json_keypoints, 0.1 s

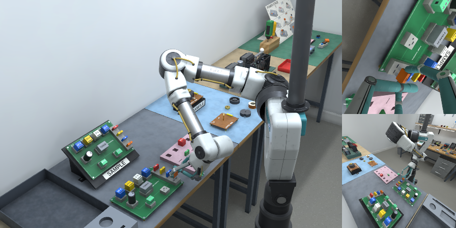R 391 -109 58, 56 -33 -76, 66 -38 65, 38, tips 0 34 175, 18 10 201, -19 10 200. Base. Camera 267 1154 1118, 10 -85 -52, -99 -10 -2
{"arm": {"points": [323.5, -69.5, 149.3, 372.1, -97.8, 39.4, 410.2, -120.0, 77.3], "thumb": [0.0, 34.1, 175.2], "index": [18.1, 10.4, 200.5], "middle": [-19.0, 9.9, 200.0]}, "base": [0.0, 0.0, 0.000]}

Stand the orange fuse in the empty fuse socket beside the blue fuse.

{"arm": {"points": [324.2, -69.9, 146.3, 377.4, -100.4, 41.0, 405.7, -116.8, 68.7], "thumb": [0.0, 34.2, 175.1], "index": [6.2, 9.2, 197.3], "middle": [-7.3, 7.8, 197.7]}, "base": [0.0, -0.2, 0.000]}
